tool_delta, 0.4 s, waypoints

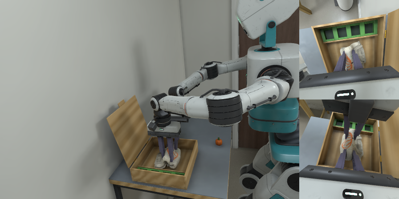R 26 556 855, -22 82 -53, -93 -1 36, 23. L 0 560 781, 0 100 0, -93 0 36, 23. Base. Camera 609, -5 34 94, 99 14 0

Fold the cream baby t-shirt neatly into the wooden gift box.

R505500492500500500499 L500500491500500500499 B500500500
